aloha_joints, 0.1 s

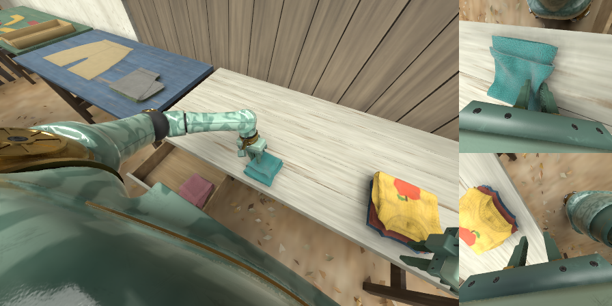R joints 108 78 -121 134 95 -82 7, 355 -327 942, 14 1 -99, -95 27 -13, 32. L joints 54 34 -69 86 93 -80 64, 480 125 804, 1 -34 -94, 7 94 -34, 20. Torso joints 350. Base. Head 32 56. Camera 122 37 1374, 47 30 -83, 53 -85 0
[0.940, 0.586, -1.206, 1.502, 1.618, -1.400, 1.111, 0.18, 1.886, 1.364, -2.116, 2.330, 1.651, -1.436, 0.131, 0.29, 0.350, 0.000, 0.000, 0.000, 0.557, 0.977]

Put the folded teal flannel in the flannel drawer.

[0.940, 0.580, -1.205, 1.497, 1.621, -1.398, 1.108, 0.15, 1.886, 1.364, -2.116, 2.330, 1.651, -1.435, 0.130, 0.29, 0.350, 0.000, 0.000, 0.000, 0.556, 0.977]
